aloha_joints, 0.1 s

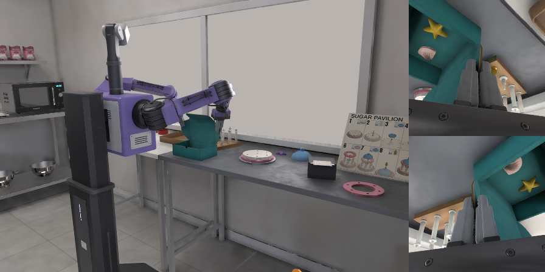R joints 111 33 65 80 -41 -73 -6, 615 -114 165, 16 32 -93, -90 43 -1, 6. L joints 121 38 53 87 -38 -67 -7, 602 161 164, 18 -30 -94, 86 51 0, 6. Torso joints 704. Base. Camera -740 -1252 505, 72 66 -21, 67 -74 -2
[2.105, 0.658, 0.929, 1.512, -0.655, -1.163, -0.119, 0.07, 1.941, 0.571, 1.141, 1.391, -0.714, -1.277, -0.099, 0.07, 0.704, 0.000, 0.000, 0.000]

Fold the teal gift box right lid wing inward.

[2.313, 0.556, 0.722, 1.716, -0.834, -0.923, 0.509, 0.04, 2.122, 0.538, 0.961, 1.612, -0.912, -1.065, 0.541, 0.06, 0.703, 0.000, 0.000, 0.000]
